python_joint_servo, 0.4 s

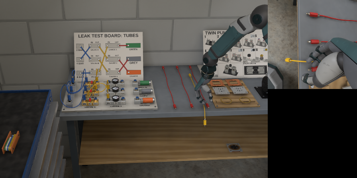R joints 54 42 104 31 -11, 338 -369 860, -42 37 -83, 61 -57 -56, 28, tips 15 26 124, 24 68 126, 6 69 126. Torso joints 661. Base. Camera 809 1040 1797, -5 -85 -52, -100 6 0
arm.servo_j([0.944, 0.738, 1.811, 0.539, -0.201])
arm.gripper.move(0.028)
arm.move_thumb(0.015, 0.026, 0.124)
arm.move_index(0.024, 0.068, 0.126)
arm.move_middle(0.006, 0.069, 0.126)
torso.move(0.661)
base.move(0.000, 0.000, 0.000)

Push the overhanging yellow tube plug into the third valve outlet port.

arm.servo_j([0.888, 0.651, 1.996, 0.253, -0.373])
arm.gripper.move(0.027)
arm.move_thumb(0.015, 0.027, 0.124)
arm.move_middle(0.006, 0.067, 0.126)
